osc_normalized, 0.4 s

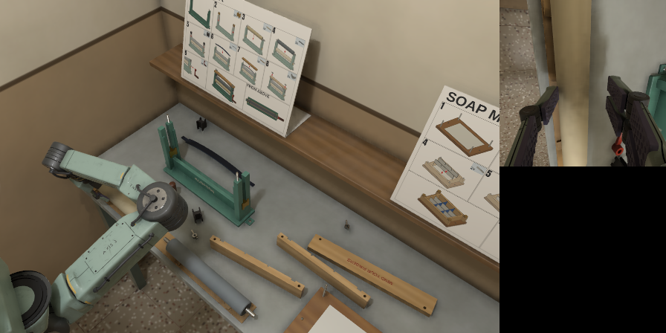R 499 394 869, 38 11 -92, 88 25 39, 58. Base. Camera 440 -553 1911, 34 57 -75, 84 -54 -2

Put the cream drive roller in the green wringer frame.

[-0.001, -0.002, -0.178, 0.000, 0.000, 0.000, 0.03, 0.000, 0.000, 0.000]
